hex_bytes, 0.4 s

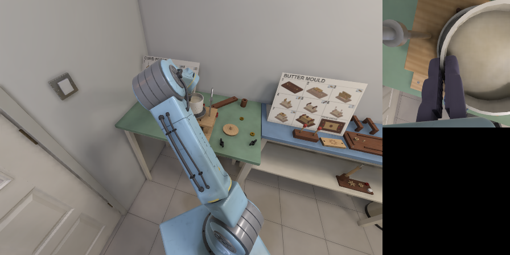R -29 493 698, -8 87 49, 99 0 16, 4. Base. Head -23 46. Camera 677, 0 72 70, 100 0 0

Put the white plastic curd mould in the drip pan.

7B87F586F800800800FFF800800800800800
